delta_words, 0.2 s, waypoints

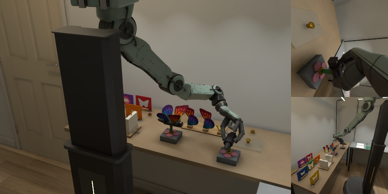R 403 890 1386, -26 72 -64, 90 -6 -43, 39, tips 20 25 148, 30 84 150, 8 82 150, -14 52 67. Base. Camera 1015, -2 42 91, 100 4 0

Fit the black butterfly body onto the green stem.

R down 5 tipaway 0 close 15t502527493i498483495m501491497r500500500 B500500500
